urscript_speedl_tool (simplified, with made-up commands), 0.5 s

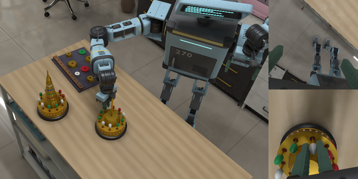R -35 1249 1067, 0 100 0, 55 0 83, 15. L 560 928 1033, 0 100 0, -94 0 34, 110. Base. Camera 1356, 6 72 69, 100 -9 0

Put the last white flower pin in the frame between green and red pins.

right: speedl(in_tool([0.000, -0.001, 0.017, 0.00, 0.00, 0.00]), a=5)
right: rq_move(255)
left: speedl(in_tool([0.000, 0.000, 0.000, 0.00, 0.00, 0.00]), a=5)
left: rq_move(0)
set_base([0.000, 0.000, 0.000])
